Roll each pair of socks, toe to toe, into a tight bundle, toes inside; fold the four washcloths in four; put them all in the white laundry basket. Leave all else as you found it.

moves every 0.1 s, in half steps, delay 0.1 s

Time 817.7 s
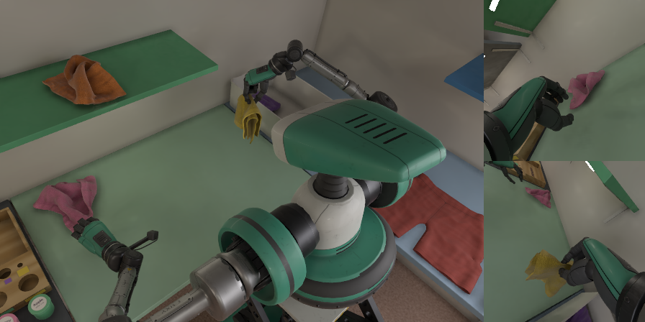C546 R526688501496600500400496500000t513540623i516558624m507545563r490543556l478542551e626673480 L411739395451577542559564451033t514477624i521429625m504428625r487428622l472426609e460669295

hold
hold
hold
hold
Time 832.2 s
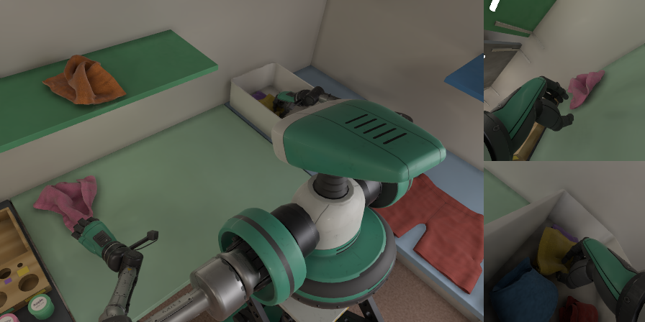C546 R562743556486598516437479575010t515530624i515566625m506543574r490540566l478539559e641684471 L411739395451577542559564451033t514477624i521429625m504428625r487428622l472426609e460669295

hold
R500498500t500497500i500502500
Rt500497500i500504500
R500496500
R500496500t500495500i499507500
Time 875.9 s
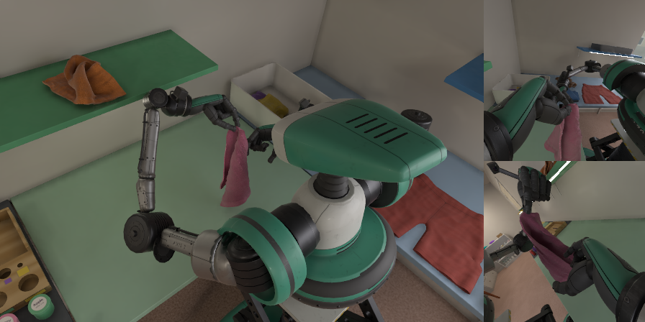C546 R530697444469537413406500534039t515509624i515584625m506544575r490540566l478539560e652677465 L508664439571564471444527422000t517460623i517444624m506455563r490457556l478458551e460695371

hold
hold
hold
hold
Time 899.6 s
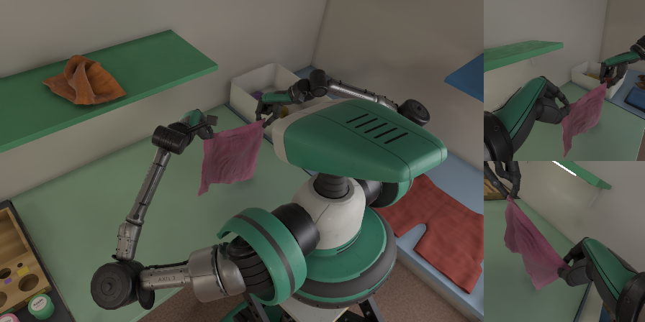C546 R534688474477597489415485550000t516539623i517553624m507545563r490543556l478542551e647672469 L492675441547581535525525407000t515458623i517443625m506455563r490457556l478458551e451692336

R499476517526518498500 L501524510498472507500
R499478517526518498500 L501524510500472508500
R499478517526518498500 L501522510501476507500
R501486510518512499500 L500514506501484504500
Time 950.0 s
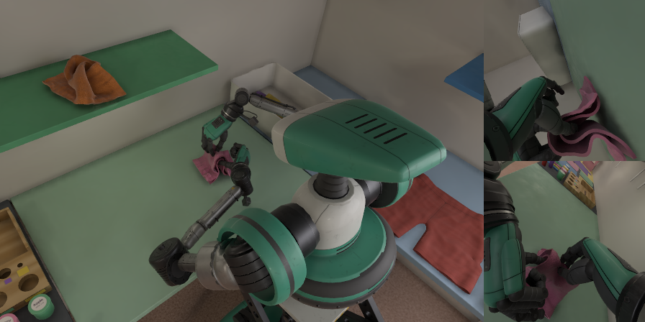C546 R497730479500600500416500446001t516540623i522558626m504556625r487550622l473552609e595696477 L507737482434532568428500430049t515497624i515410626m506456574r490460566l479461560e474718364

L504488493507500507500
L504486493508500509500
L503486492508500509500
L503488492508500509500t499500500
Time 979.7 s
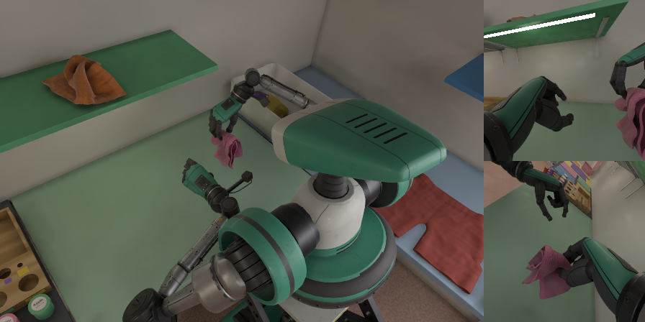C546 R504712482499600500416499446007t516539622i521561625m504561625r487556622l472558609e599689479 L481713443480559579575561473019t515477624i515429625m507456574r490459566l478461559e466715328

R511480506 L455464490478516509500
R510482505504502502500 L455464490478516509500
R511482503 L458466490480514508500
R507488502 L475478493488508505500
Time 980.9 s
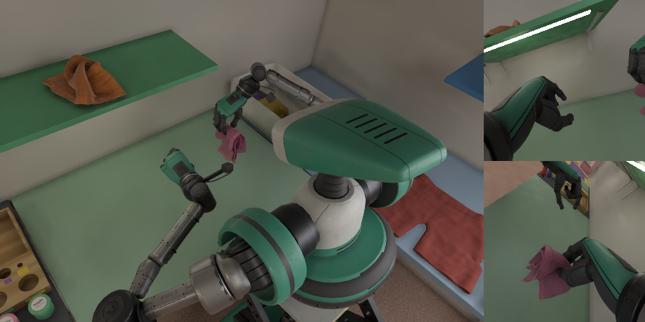C546 R507707483498600503415500447007t516539622i521561625m504561625r487556622l472557609e602687480 L470704440485572567564559451019t515477624i515429625m507456574r490459566l478461559e455696319

hold
Ri499489496
hold
hold
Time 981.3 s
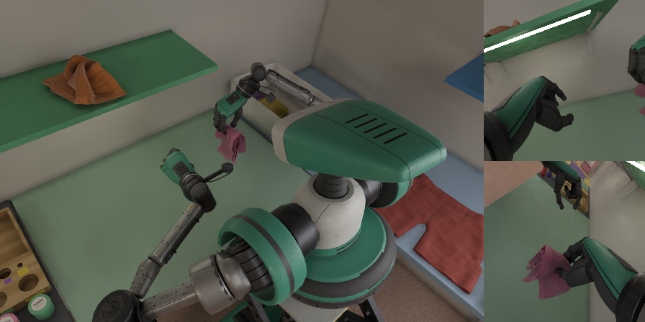C546 R507707483498600503415500447007t516539622i520561625m504561625r487556622l472557609e602687480 L470704440485572567565559451019t515477624i515429625m507456574r490459566l478461559e455696319

hold
hold
R517482512503506503500 L487484495496502498500
R532466525506510503500 L478470491492504497500
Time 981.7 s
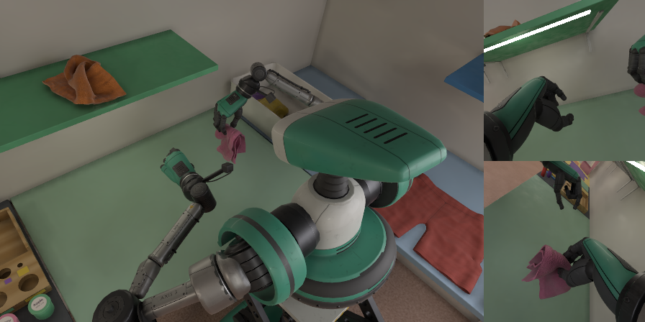C546 R507707483498600503415500447007t516539622i520561625m504561625r487556622l472557609e602687480 L470704440486573567565558451019t515477624i515429625m507456574r490459566l478461559e455696319

R540460531506512503500 L473462489492504497500
R539460530504514502500 L473462489492502497500e489456485
R539460530504514502500 L472462491490502498500
R539460530506512503500 L472462491490504498500
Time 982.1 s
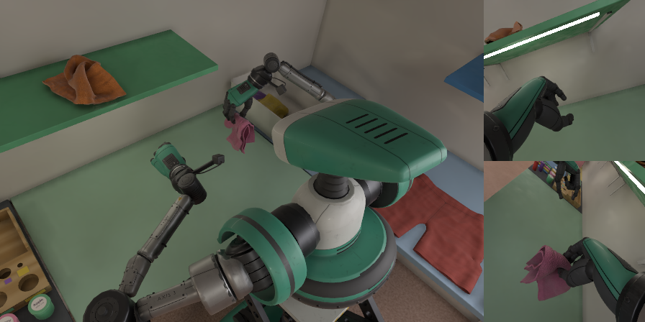C546 R515698490496600507410500456007t515539622i520561625m504561625r487556622l472557609e609684481 L464697437489577563565554446019t515477624i515429625m507456574r490459566l478461559e453688316

R539462530506512503500 L473464489492504497500
R537460531504514502500e533476500 L473464489493502498500
R537464531506514500500 L473462489492502500500
R537468534506514500500 L475462488490502498500
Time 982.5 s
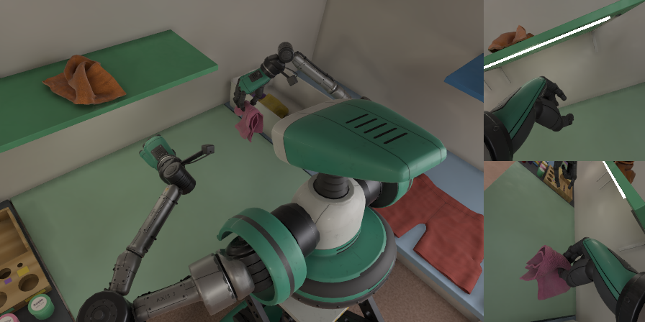C546 R523690497495599511406500465007t515539622i520561625m504561625r487556622l472557609e616680481 L458689435491581558564549441019t515477624i515429625m507456574r490459566l478461559e452681313

R537474537504518499500 L476462486
R535480541504522499500 L478462485
R535486544503526497500 L479460484497500500500
R535488544503526497500 L479460484
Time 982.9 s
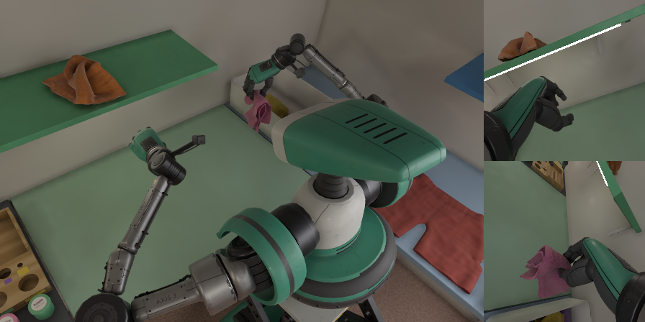C546 R531685506498599515402501478007t514539622i520561625m504561625r487556622l472557609e622677480 L453681432492583555564546439019t515477624i515429625m507456574r490459566l478461559e452676310

R535490547504526496500 L479460484
R535490547504526496500 L479462484497500500500
R535490547504528496500i500489497 L478460482
R535490547503528497500 L478460482
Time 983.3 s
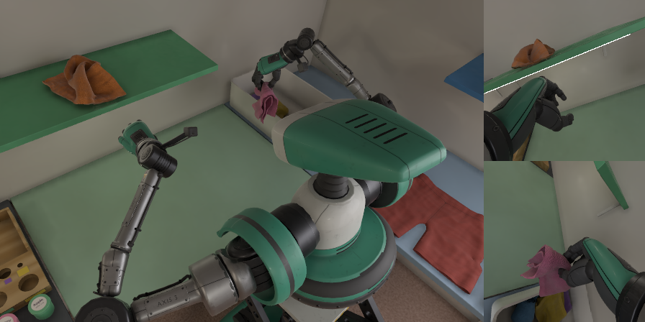C546 R539683516503598517400504498007t514539622i520561625m504561625r487556622l472557609e626675479 L449673428492585553565545438019t515477624i515429625m507456574r490459566l478461559e453672308

R535492544503526497500t503516494 L479460484
R535490544504526496500m500494498 L479462484497498500500
R534492545504526496500 L479460484
R534494542504526496500t503517494i500489496r500499500 L479460484497500500500
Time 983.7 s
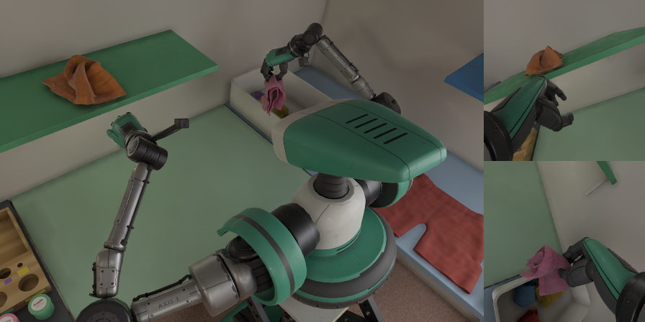C546 R546681526509598518402506518007t514538623i521560625m504561625r487556622l472557609e628673479 L444664424492585552565544438019t515477624i515429625m507456574r490459566l478461559e454670306

R531500536502526496500m501494498l500499500 L478460482497498500500
R530504532497524494500 L477460484499496499500
R527510529497524494500 L477460484499496499500
R526512528497526494500t503518493m500493497 L477460484500496500500
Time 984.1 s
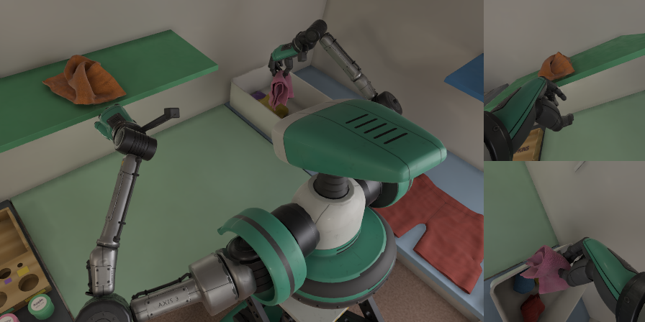C546 R553681534516598515407509536007t514538623i521560625m504561625r487555622l472557609e629672479 L439656420492586551567543439019t515477624i515429625m507456574r490459566l478461559e453669307

R527510526497526494500 L478460485500496500500e495494510
R526510525497524494500 L477458484499494499500e494492514
R526512525497524494500 L475458485
R527512526497524494500m500493498 L475458485499496499500
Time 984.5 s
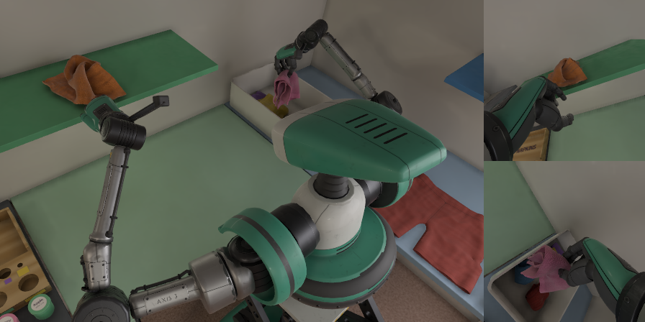C546 R559684539522597510416514552006t513538623i521559625m504560625r487555622l472556609e629672479 L434647417491586550569542441019t515477624i515429625m507456574r490459566l478461559e452668310

R527510526497524494500t504518493 L476460486499494499500
R527510526497526494500 L477460484
R527512526497526494500i499489496r500499500 L477458484500496500500
R525512524497522494500l500499500 L478460485500496500500
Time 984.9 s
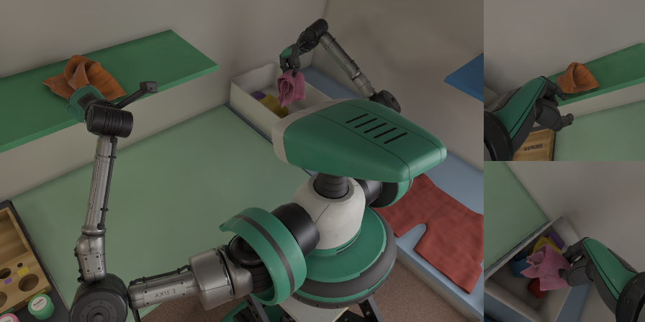C546 R565687545527596503428518567006t513538623i521559625m504560625r487555622l472556609e628672479 L429638413490587549571541443019t515477624i515429625m507456574r490459566l478461559e450667314

R515506513499514496500 L488476492
L496492496499498501500
hold
R501498499
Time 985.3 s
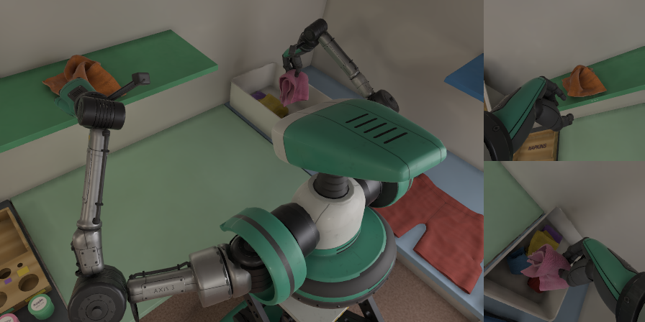C546 R568688547529596499434520573006t513538623i521559625m504560625r487555622l472556609e626672480 L426634412489587548572540444019t515477624i515429625m507456574r490459566l478461559e449665317

hold
hold
hold
hold
hold
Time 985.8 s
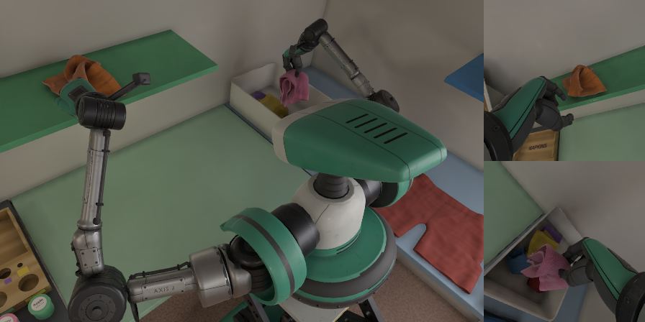C546 R568688547529596500434520572006t513538623i521559625m504560626r487555622l472556609e627672479 L427634412489587548572540444019t515477624i515429625m507456574r490459566l478461559e449665317

hold
hold
hold
hold
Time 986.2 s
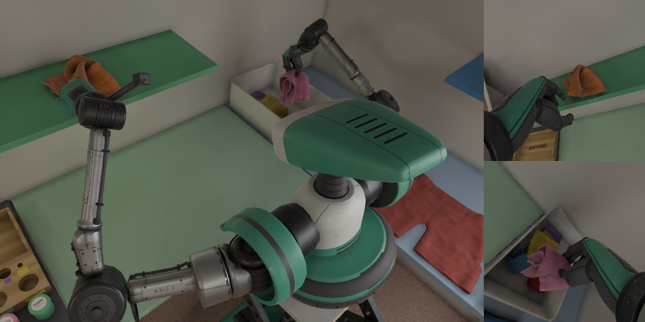C546 R568688547529596500434520572006t513538623i521559625m504560626r487555622l472556609e627672479 L427634412489587548572540444019t515477624i515429625m507456574r490459566l478461559e449665317

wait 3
R499500501
R496508504499502501500
R491518508e494500503
R490524512499502501500e494500503
R490524512497504503500
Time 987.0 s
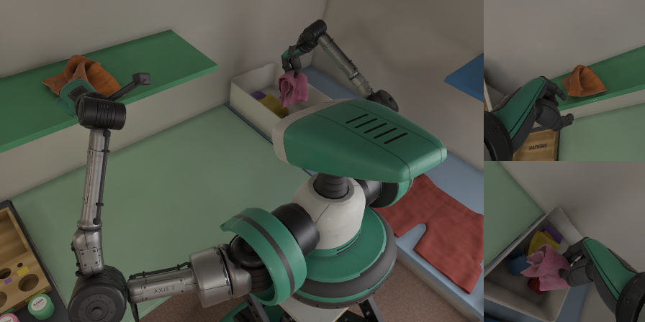C546 R567690548529596499435520573006t513538623i521559625m504560626r487555622l472556609e626672480 L427634412489587548572540444019t515477624i515429625m507456574r490459566l478461559e449665317

R488524511
R488522511499504501500
R490522512499504501500
R491524511
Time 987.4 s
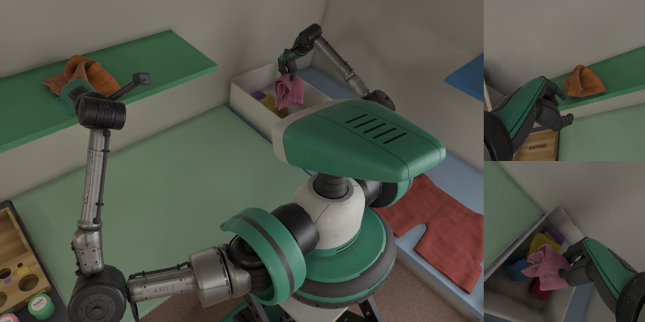C546 R565695551527596497436521574006t513538623i521559625m504560626r487555622l472556609e623673480 L427634412489587548572540444019t515477624i515429625m507456574r490459566l478461559e449666317

R488524511500502503500
R488526514498502504500
R488526514498500504500
R488526514500500503500
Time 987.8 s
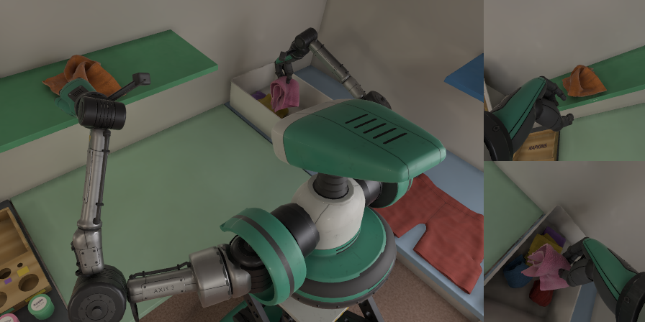C546 R562700553525597495437521575006t513538623i521559625m504560626r487555622l472556609e621675481 L427634412489587548572540444019t515477624i515429625m507456574r490459566l478461559e449666317

R487524515500500503500
R488522517501500504500
R485518516
R484512518504502504500
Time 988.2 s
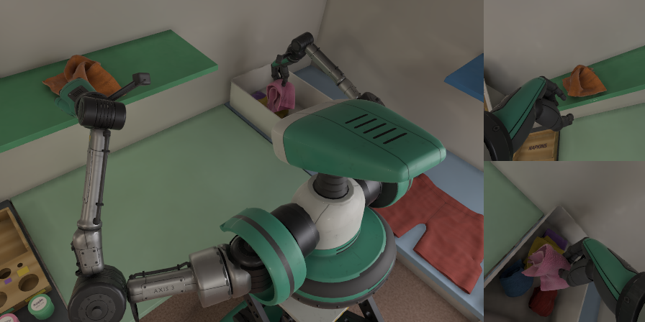C546 R559706557523597494436519575006t513538623i521559625m504560626r487555622l472556609e618676481 L427634412489587548572540444019t515477624i515429625m507456574r490459566l478461559e449666317

R484508521504502504500
R482506522506500503500
R482506522506500503500
R481506521507500504500
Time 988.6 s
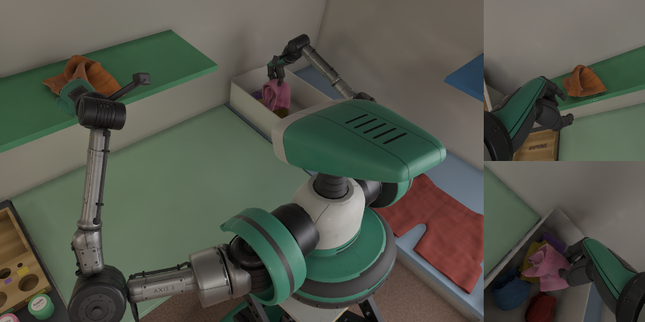C546 R556709561521598497436516575006t513538623i521559625m504560626r487555622l472556609e613677482 L427634412489587548572540444019t515477624i515429625m507456574r490459566l478461559e449666317

R484506521505500506500
R484508521504500504500
R484512521507500504500r500499499
R481514521508500506500
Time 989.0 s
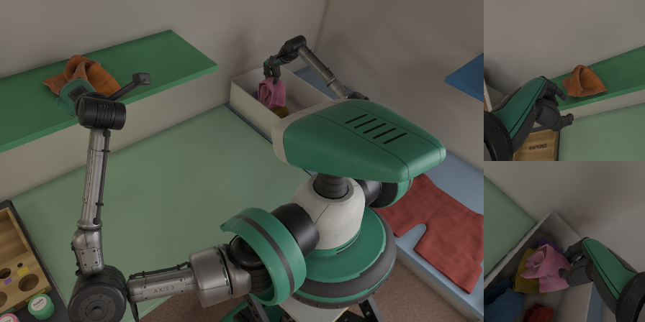C546 R552710566517598500436511576006t513538623i521559625m504560626r487555622l472556609e609677482 L427634412489587548572540444019t515477624i515429625m507456574r490459566l478461559e449666317

R484516521508500506500
R482516519508500506500
R485518519508500506500
R484518521507500507500
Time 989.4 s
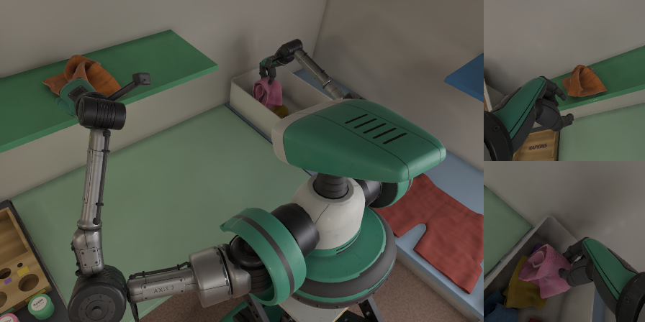C546 R548714570513599506435504576006t513539623i521560625m504560626r487554621l472556609e605678482 L427634412489587548572540444019t515477624i515429625m507456574r490459566l478461559e449666317

R485518519507500507500i499488496
R484518518508502506500
R485522516508502506500
R487526515508500506500t504518493m501492497
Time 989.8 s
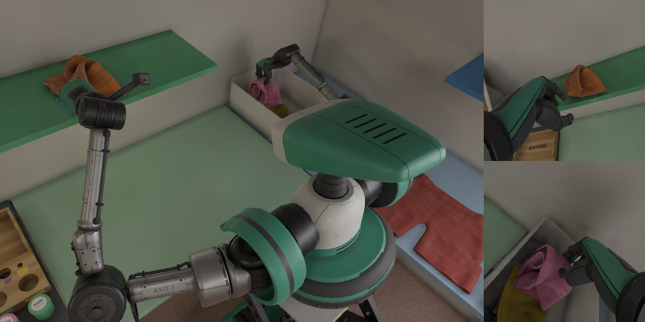C546 R544718575509599511435497576006t513539623i521560625m504560626r487554621l472556609e602680482 L427634412489587548572540444019t515477624i515429625m507456574r490459566l478461559e449666317

R490528515508500506500
R488528514508500506500
R491528514508500506500
R491528511507500507500
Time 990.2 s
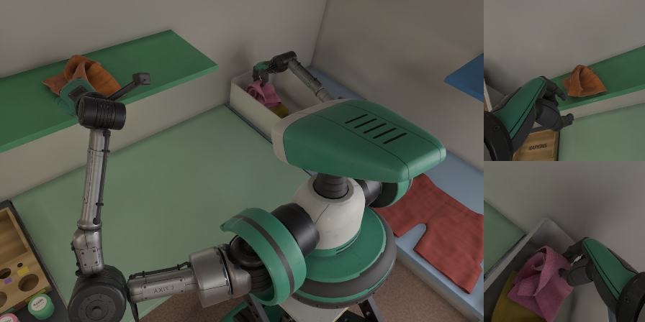C546 R541724578504599516436490576006t513539623i521560625m504561626r487554621l472556609e599683481 L427634412489587548572540444019t515477624i515429625m507456574r490459566l478461559e449666317

R491528511
R493530510504500502500
R493530507504500502500r500499500
R494530505
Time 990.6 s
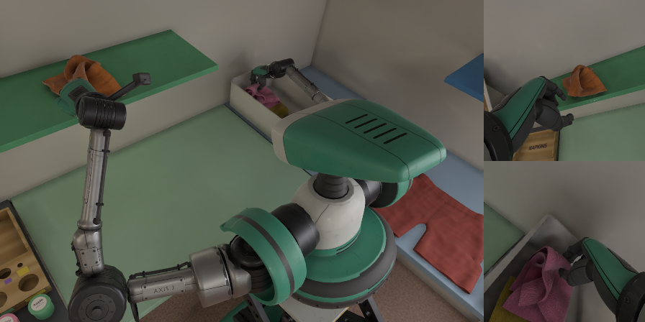C546 R539730581501598520436486575006t513539623i521560625m504561626r487554621l472556609e596684481 L427634412489587548572540444019t515477624i515429625m507456574r490459566l478461559e449666317

R498518504
R499506501
hold
hold
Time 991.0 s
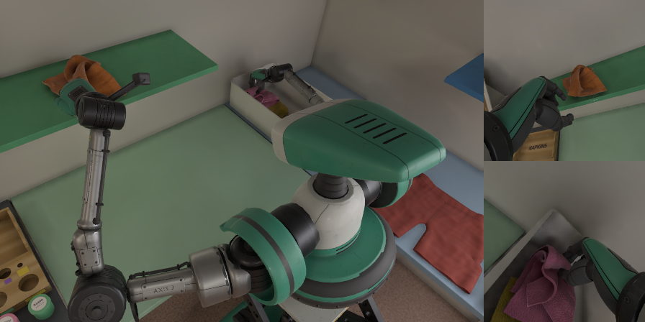C546 R538735582501598520436485575006t513539623i521560625m504561626r487554622l472556609e593685480 L426634412489587548572540444019t515477624i515429625m507456574r490459566l478461559e449666317

R500498500t504517494i499488496
Rt504515495i499489497m500493497
R499498501t503510496i499491497m500494497r500501500l500501500
Rt502501499i499497498m500498498r500505500l500505500
Rt502493501i500502499m500501499r500508500l500508500
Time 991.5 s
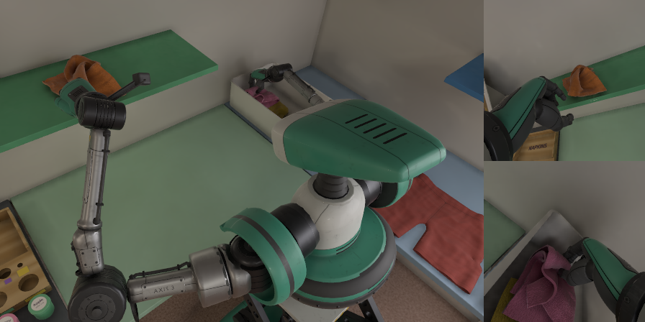C546 R538734582501598521436485575007t513538623i521560626m504561626r487554622l472556609e592685480 L427634412489587548572540444019t515477624i515429625m507456574r490459566l478461559e449666317

R500496500i500501500m500500499
Rt502490501i500505500m500505499r500508500l500508500
R500496503501502501500t501494501i500503500m500503500r500504500l500504500
Rt501492500i500506500m500506500r500506500l500506500
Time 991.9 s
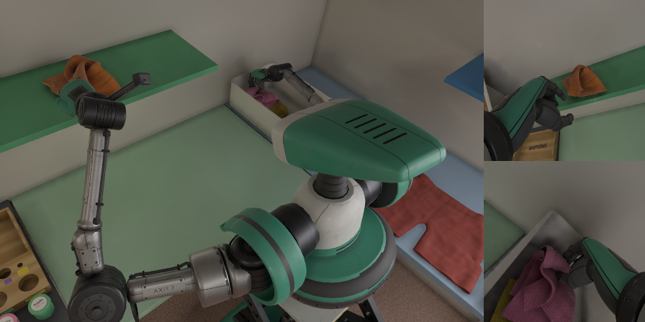C546 R538734582501598521436484575019t515529624i521564625m504563625r487564622l472566609e592685480 L427634412489587548572540444019t515477624i515429625m507456574r490459566l478461559e449666317

R500496500500500500500t500498500i500502500m500502500r500502500l500503500
R500496500t500496500i500505500m500505500r500505500l500506500
R499494501t500499500i500502500m500502500r500502500l500503500
Rt500496500i500505500m500506500r500506500l500505500
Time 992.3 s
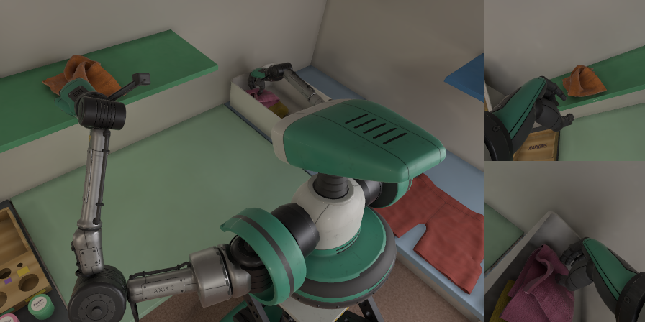C546 R538733582500598521436484575029t515525625i521569625m504568625r487569622l472571609e592684480 L427634412489587548572540444019t515477624i515429625m507456574r490459566l478461559e449666317

R499494501t500498500i500502500m500502500r500502500l500502500
R500494500t500494500i500505500m500506500r501506500l500505500
R500490500t500498500i500502500m500502500r501502500l500502500
R503486500t500496500i500504500m500504500r500504500l501504500
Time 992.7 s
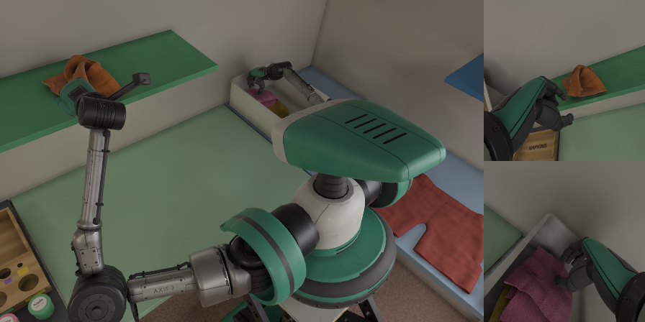C546 R537732582500598521436484575037t515521624i521573625m504573625r487574622l472576609e591683480 L426634412489587548572540444019t515477624i515429625m507456574r490459566l478461559e449666317

R501480501499500501500t500498500i500502500
R501476499497500503500t500497500i500503500m500502500r500502500l500503500
R500474497498498504500m500502500r500502500
R504472499t500498500
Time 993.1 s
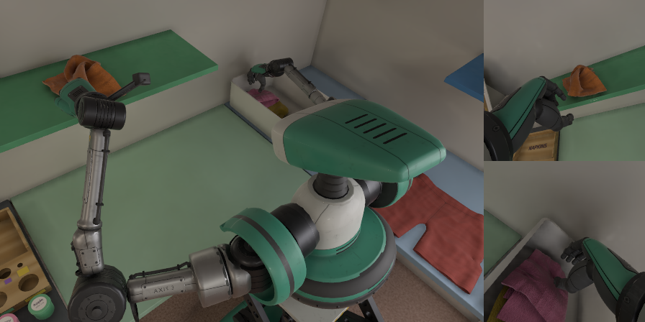C546 R538728582499598520436484576043t515518624i521576625m504576625r487576622l472579610e592682481 L426634412489587548572540444019t515477624i515429625m507456574r490459566l478461559e449666317

R504472499497500503500
R506470497497500503500
R506470495498500504500
R510470493498500504500e528492504
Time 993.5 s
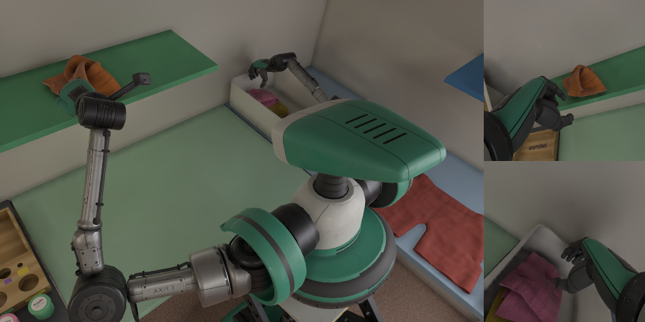C546 R538722582497598519436484575045t515516624i521577625m504577625r487578622l472579610e594681481 L426634412489587548572540444019t515477624i515429625m507456574r490459566l478461559e449666317

R512468492498498504500
R510466493497498506500
R510468493 L500500500
R510466493497500503500
